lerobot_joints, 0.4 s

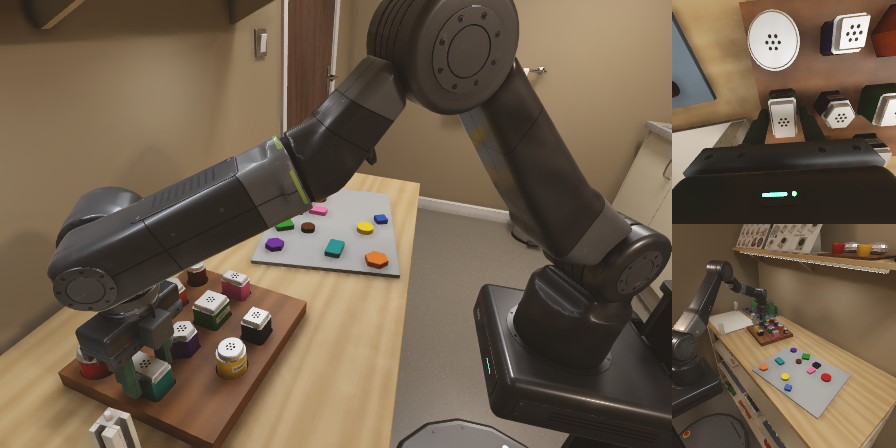R joints -28 60 55 0 65 38, 665 254 56, 0 0 -100, -16 -99 0, 44. Torso joints 499. Camera 384 537 497, 13 -86 -50, -98 -20 8
{"j1.pos": -28.4, "j2.pos": 59.8, "j3.pos": 55.2, "j4.pos": 0.1, "j5.pos": 65.2, "j6.pos": 37.6, "grip.pos": 40, "t1.pos": 498.6}

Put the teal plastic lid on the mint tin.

{"j1.pos": -28.4, "j2.pos": 56.8, "j3.pos": 53.8, "j4.pos": 0.1, "j5.pos": 69.5, "j6.pos": 37.6, "grip.pos": 40, "t1.pos": 498.7}
